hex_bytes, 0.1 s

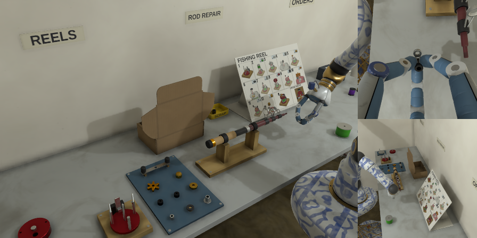R 478 596 991, -55 75 -36, -13 35 93, 6, tips 0 -9 146, 11 6 147, -9 5 146. Base. Camera 703, -1 51 86, 100 1 0

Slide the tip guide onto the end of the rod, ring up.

83A8727DD8B9908818FFF800800800800800800800800800800800800
